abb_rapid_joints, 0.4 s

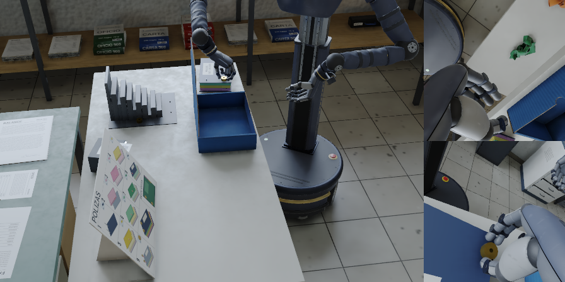R joints -6 61 -22 109 90 -71 -88, 303 -289 871, 1 -1 -100, -25 97 -1, 26, tips 15 26 125, 24 66 126, 6 68 126, -10 40 66, -21 39 60. L joints 8 42 -47 118 48 -52 157, 389 42 916, 33 -92 -21, 7 -20 98, 24, tips 15 -28 124, 21 -66 125, 4 -66 125, -12 -67 122, -28 -69 109. Torso joints 822. Base. Camera 2092 494 2046, -71 -34 -62, -42 91 -2
T_ROB_R: MoveAbsJ [-6.0,60.6,-21.7,108.7,89.6,-70.7,-87.8], vmax, fine, tool0;
T_ROB_R: g_MoveTo 25.7;
T_ROB_R: Set_thumb [15.1,26.1,124.6];
T_ROB_R: Set_index [23.6,65.9,126.0];
T_ROB_R: Set_middle [6.2,67.7,125.6];
T_ROB_R: Set_ring [-9.8,40.1,66.4];
T_ROB_R: Set_little [-21.5,38.8,59.9];
T_ROB_L: MoveAbsJ [8.3,41.9,-46.7,118.3,48.5,-52.2,157.2], vmax, fine, tool0;
T_ROB_L: g_MoveTo 23.8;
T_ROB_L: Set_thumb [15.3,-27.6,123.9];
T_ROB_L: Set_index [20.8,-66.4,125.1];
T_ROB_L: Set_middle [3.9,-66.4,125.3];
T_ROB_L: Set_ring [-12.3,-66.6,121.9];
T_ROB_L: Set_little [-27.9,-69.2,108.7];
Set_torso [822.1];
Set_base [0.0,0.0,0.0];

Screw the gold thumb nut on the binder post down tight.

T_ROB_R: MoveAbsJ [0.7,58.5,-26.3,106.2,89.3,-79.6,-96.2], vmax, fine, tool0;
T_ROB_R: g_MoveTo 17.4;
T_ROB_R: Set_thumb [15.2,26.5,123.7];
T_ROB_R: Set_index [23.7,59.1,125.7];
T_ROB_R: Set_middle [6.2,60.0,125.6];
T_ROB_R: Set_ring [-9.9,40.3,65.9];
T_ROB_R: Set_little [-21.3,38.8,60.0];
T_ROB_L: MoveAbsJ [8.3,41.9,-46.7,118.2,48.6,-52.1,157.1], vmax, fine, tool0;
T_ROB_L: g_MoveTo 24.0;
T_ROB_L: Set_thumb [15.4,-27.4,124.0];
T_ROB_L: Set_index [20.7,-66.5,125.1];
T_ROB_L: Set_ring [-12.2,-66.6,121.8];
T_ROB_L: Set_little [-28.0,-69.2,108.7];
